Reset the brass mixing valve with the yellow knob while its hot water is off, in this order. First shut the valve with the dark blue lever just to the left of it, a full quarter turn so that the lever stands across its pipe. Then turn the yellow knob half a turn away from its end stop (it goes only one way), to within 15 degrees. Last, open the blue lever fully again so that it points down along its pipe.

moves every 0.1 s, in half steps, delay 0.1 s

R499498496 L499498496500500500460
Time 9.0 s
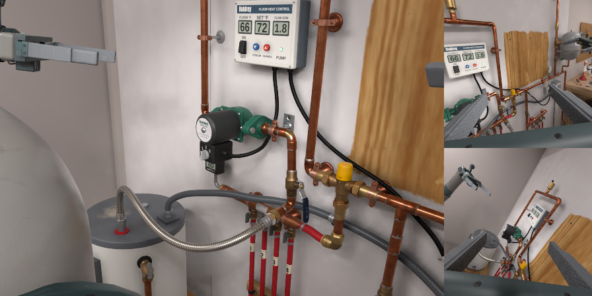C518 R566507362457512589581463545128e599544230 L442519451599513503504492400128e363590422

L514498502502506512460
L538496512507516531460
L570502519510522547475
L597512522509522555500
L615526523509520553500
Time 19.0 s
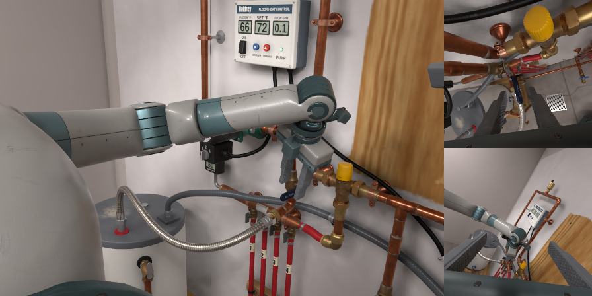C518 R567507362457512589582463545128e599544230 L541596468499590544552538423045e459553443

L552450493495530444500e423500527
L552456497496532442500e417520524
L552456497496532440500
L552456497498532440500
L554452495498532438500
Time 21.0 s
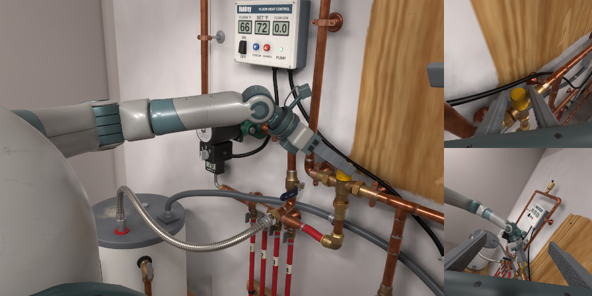C518 R567507362457512589581463545128e599544230 L573584469581557510512500401045e433554451

hold
L499498494
hold
hold
hold
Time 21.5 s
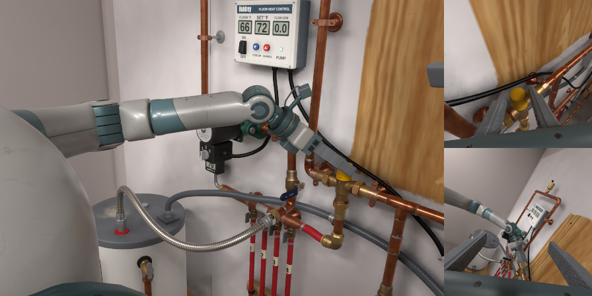C518 R567507362457513589581463545128e599544230 L573583468581557510512500401045e434554451

hold
L500498498500500500460
L500498498500500500460
L500498498500500500460
L499498496500502500490
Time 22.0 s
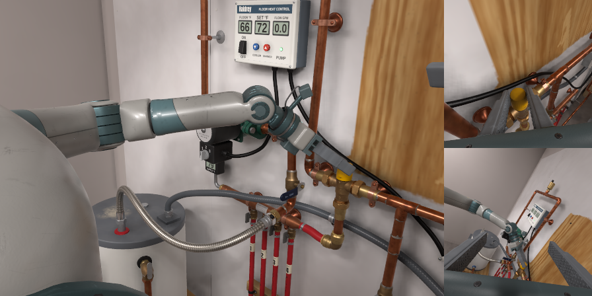C518 R567507362457513589581463545128e599544230 L573584468581558510513500401034e434554451

L499498496500494500490
L500498498500476500490
L498500498500458500500
L498500500500444500500
L498500500502438500500
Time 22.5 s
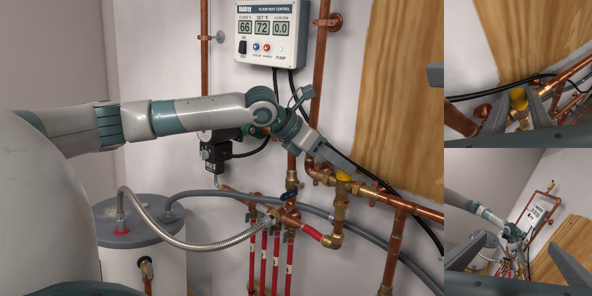C518 R566507362457513589581463545128e599544230 L573584469579558521526500403035e434554451

L498500500500434500500
L498500500500434500500
L496500501500434500500
L496498501500434500500
L496498501500434500500
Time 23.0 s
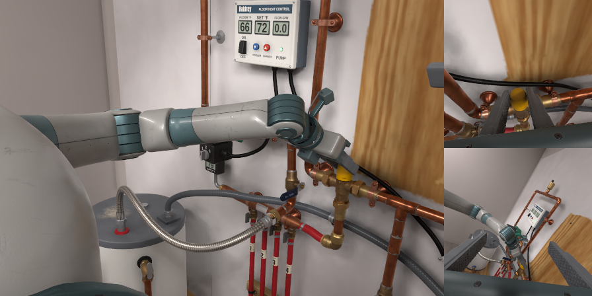C518 R567507362457513589581463545128e599544230 L573583469562558553565500424035e446557448

L496498501500432500500
L494498501500432500500
L494498501500432500500
L494498501500434500500
L494500501502434500500
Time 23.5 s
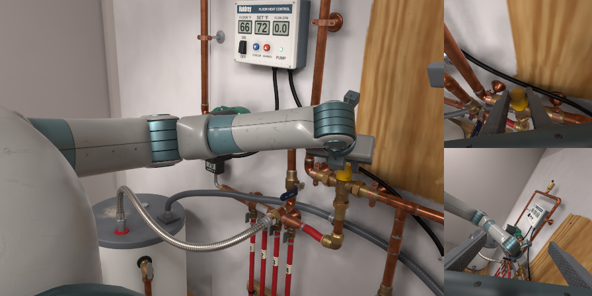C518 R567507362457512589581463545128e599544230 L572583470532558575592500461035e466558439

L494500499502434500500
L494500499502434500500
L494500499500440500500
L494500499500452500500
L494500499500470500500
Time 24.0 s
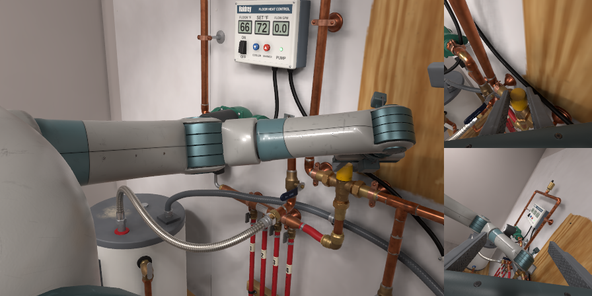C518 R567507362457512589582463544128e599544230 L571583470498557582600500503035e487556425

hold
hold
hold
hold
hold
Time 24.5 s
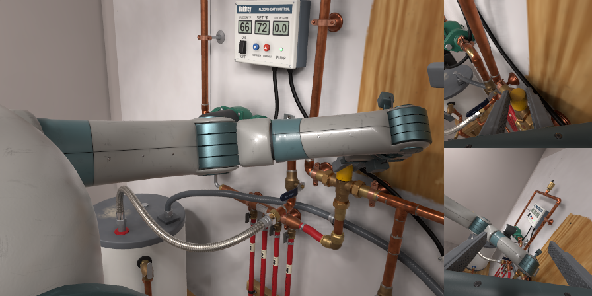C518 R567507362457512589582463545128e599544230 L571583470490557582599500512035e493554420

L498498498498498500510
L497498496
L497496494
L497496496500504500500
L498496498500518500500
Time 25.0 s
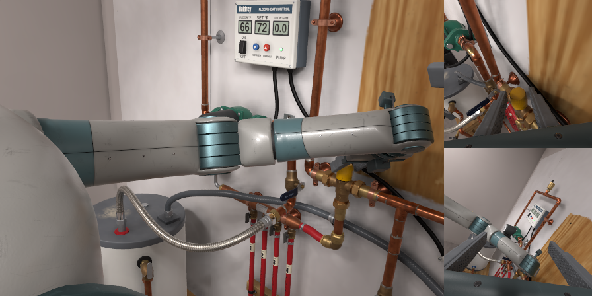C518 R567507362457512589582463545128e599544230 L571583469489557581599500513044e493554419

L498498500500536500500
L498498502500556500500
L498500502500570500500
L498500502500580500500
L500500500500586500500
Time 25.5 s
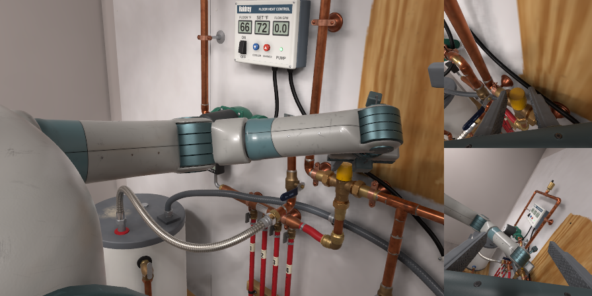C518 R567507362457512589581463545128e599544230 L572583469513557581599500484045e482557429

L502498498500588500500
L501498496500590500500
L501498496498590500500
L501498496498590500500
L499498494498590498500
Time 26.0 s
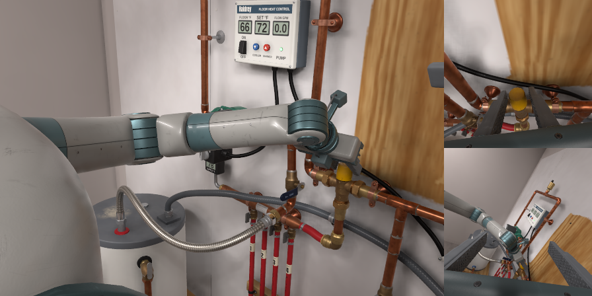C518 R567507362457512589582463545128e599544230 L573584469555558560573501432045e455559444

L499496494498590498500
L499496496499584496500
L500492498499574496500
L500490498499556496500
L502490498499538496500e489476506
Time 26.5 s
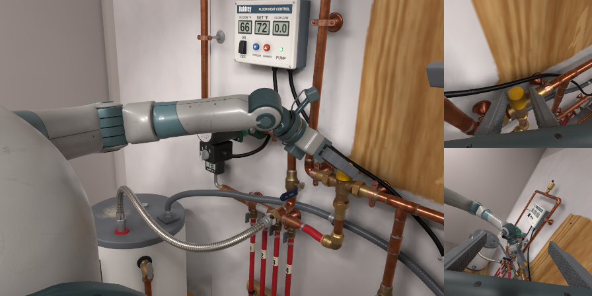C518 R566507362457512589581463545128e599544230 L573584468578558521526501403045e436554451

L503494491500526498500e501444508
L499496496500518498460e504416510
L496494501500510500460
L495494495498506500466e507452503
Le502478500
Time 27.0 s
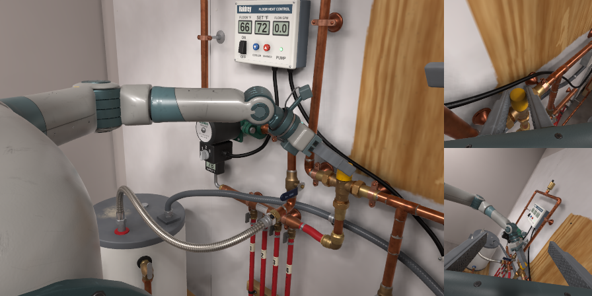C518 R566507363457513589581463545128e599544230 L573584468582557509510501401034e433544452

R497498496 L495496497498498500500
L495496497498484500500e508502499
R496498499 L495496497498466500500
L496496499498450500500
L496496499500440500500
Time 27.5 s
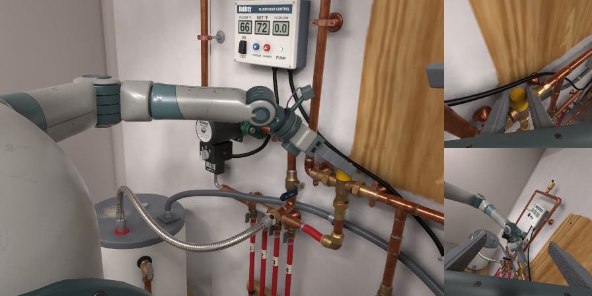C518 R567507362457513589582463545128e599544230 L573584469580558516520501402035e433541452

L496496499500436500500
L494496499500434498500
L494496499500432498500
L494496499500432498500
L494496499500432500500
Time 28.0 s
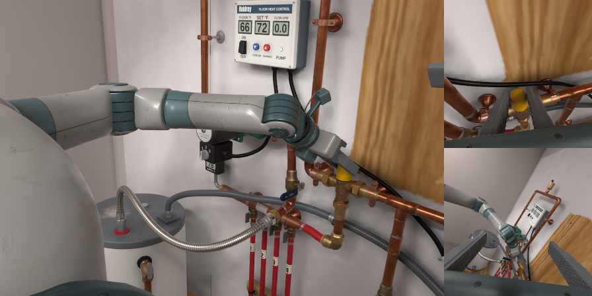C518 R567507362457513589581463545128e599544230 L573584469566557549559501419035e442544451

L494496499500432500500
L492496499500430500500
L492496499500430500500
L491496497500430500500
L491496497500430500500
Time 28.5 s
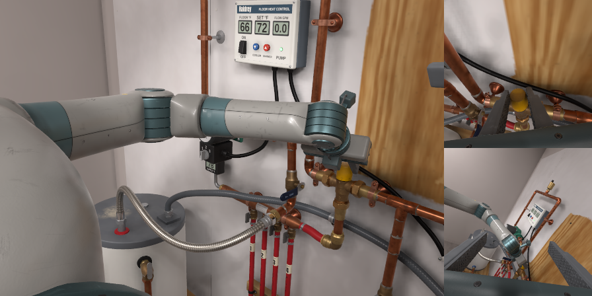C518 R567507362457512589581463545128e599544230 L572584470537557573589500454035e462546443

L491496497500430500500
L491496497500432500500
L491496495502436500500
L491496495502442500500
L493496495502456500500
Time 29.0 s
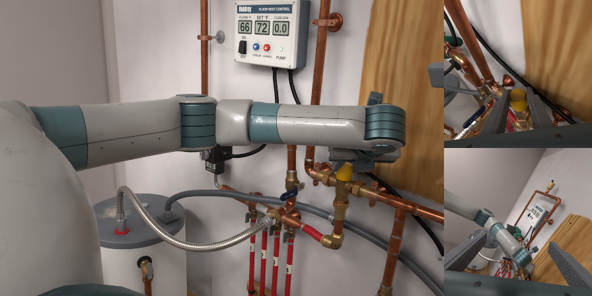C518 R567507362457512589582463544128e599544230 L571584470502558582600500498035e483546430

R494498501
L495496495
hold
hold
hold
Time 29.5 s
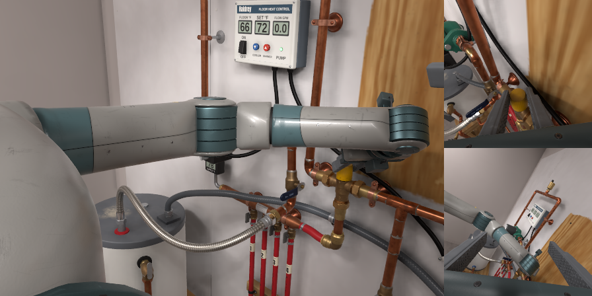C518 R567507362457513589581463545128e599544230 L571584470490557581599500512035e492546422

L497496494500498500510
L497496492
L497494492
L498492488
L499480472
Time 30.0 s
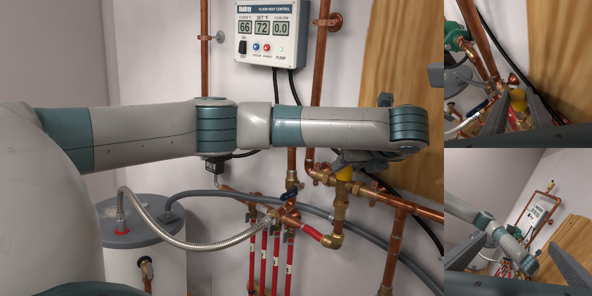C518 R567507362457512589582463545128e599544230 L571584470490557581599500512035e492546422

L500468453498500502500
L490464443493510509500
L477470445485520519500
R496498503 L460488464476532528500
L445504485471540535500
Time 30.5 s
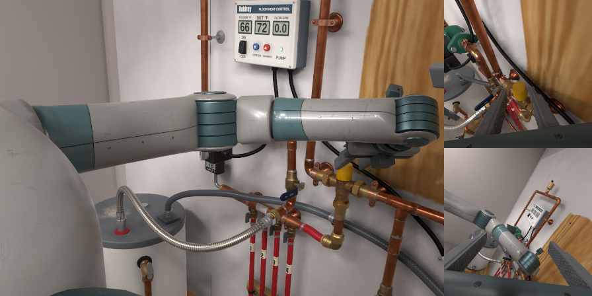C518 R567507361457512589582463544128e599544230 L570579461492560580600506506045e492543422

L437518500470544538500
L435526509468546540500e432484556
L433528511468546540500e430470554
L433528511468546540500
L431530510466546540500
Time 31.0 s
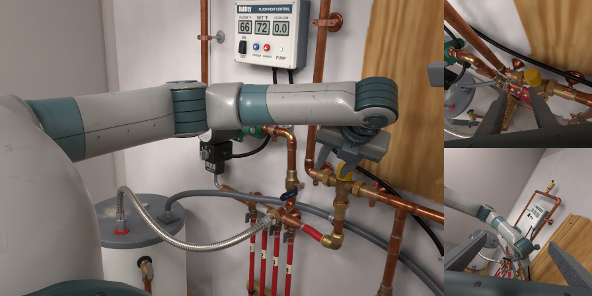C518 R567507362457512589581463545128e599544230 L559583462497573568592529473045e479540433

R496498501 L431530512466546540500
L431532514466546540500
L432536516466546540500
L432550519468544538500
L434562527471540533500
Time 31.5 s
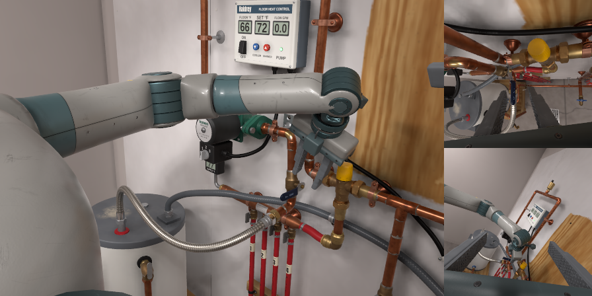C518 R567507362457512589581463545128e599544230 L546589464494585552568542440045e467538441

L449572533480528524500
L465574534
L479564532
L488552524498502502464
L492532515500502500500
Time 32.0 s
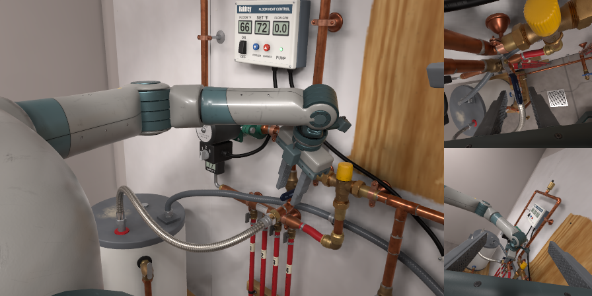C518 R567507362457512589582463545128e599544230 L539603470489590543552542426045e460543444

hold
hold
L496508503502502498500
L499518504512500488500
L503528506524500474500
